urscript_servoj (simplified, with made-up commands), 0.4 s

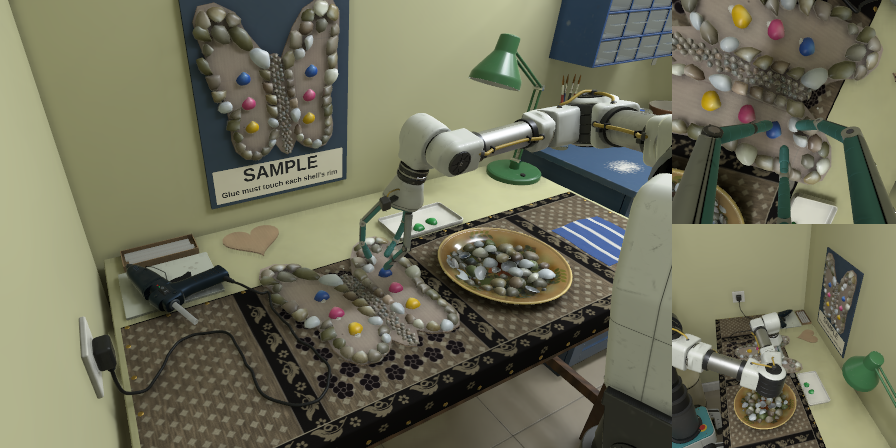R joints 81 47 -88 125 68 -78 98, 553 -99 47, 18 15 -97, 93 -34 12, 40, tips 0 -27 200, 23 14 199, -23 14 200. Torso joints 274. Base. Camera 2 546 645, 63 -58 -52, -68 -74 0
servoj([1.4119, 0.8281, -1.5307, 2.1745, 1.1930, -1.3615, 1.7023])
rq_move(196)
set_thumb([0.000, -0.027, 0.200])
set_index([0.023, 0.014, 0.199])
set_middle([-0.023, 0.014, 0.200])
set_torso([0.274])
set_base([0.000, 0.000, 0.0000])

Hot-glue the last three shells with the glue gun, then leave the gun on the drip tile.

servoj([1.4275, 0.8293, -1.5182, 2.1818, 1.2167, -1.3770, 1.7033])
rq_move(192)
set_thumb([0.000, -0.029, 0.200])
set_index([0.025, 0.015, 0.199])
set_middle([-0.025, 0.015, 0.200])
set_base([0.000, 0.000, -0.0001])
